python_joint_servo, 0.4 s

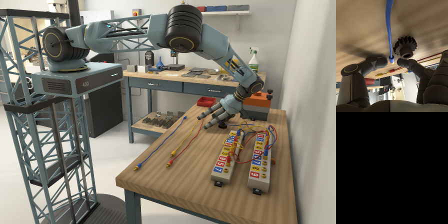R joints 6 81 55 76 145 -69 -8, 647 366 888, -50 18 -85, -54 -83 15, 22, tips 0 -23 155, 30 125 157, 0 23 160, -30 125 157. Torso joints 650. Base. Camera 775 -762 1350, -32 88 -35, 94 34 0
arm.servo_j([0.104, 1.409, 0.953, 1.324, 2.522, -1.203, -0.147])
arm.gripper.move(0.022)
arm.move_thumb(0.000, -0.023, 0.155)
arm.move_index(0.030, 0.125, 0.157)
arm.move_middle(0.000, 0.023, 0.160)
arm.move_ring(-0.030, 0.125, 0.157)
torso.move(0.650)
base.move(0.000, 0.000, 0.000)

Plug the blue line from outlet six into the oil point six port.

arm.servo_j([0.101, 1.416, 0.948, 1.317, 2.522, -1.209, -0.146])
arm.gripper.move(0.015)
arm.move_thumb(0.000, -0.020, 0.158)
arm.move_index(0.030, 0.125, 0.156)
arm.move_middle(0.000, 0.018, 0.160)
